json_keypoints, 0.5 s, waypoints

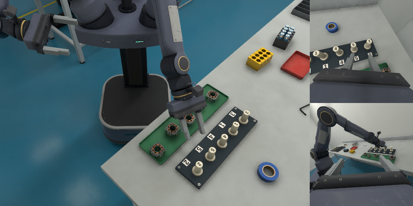R 438 -144 296, 7 99 -14, 97 -10 -22, 110. L 683 246 101, 61 28 -74, 42 -91 1, 42. Camera 1108 115 795, -62 1 -78, 2 100 0
{"right": {"points": [430.0, -262.5, 312.5, 374.9, -137.7, 310.2, 501.1, -150.3, 281.5]}, "left": {"points": [608.9, 212.0, 189.5, 695.7, 217.9, 101.2, 669.5, 274.0, 100.9]}}

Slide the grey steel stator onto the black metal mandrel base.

{"right": {"points": [429.9, -262.4, 312.5, 374.9, -137.5, 310.0, 501.1, -150.2, 281.5]}, "left": {"points": [601.3, 58.3, 163.0, 689.9, 75.2, 73.9, 639.9, 140.0, 74.1]}}
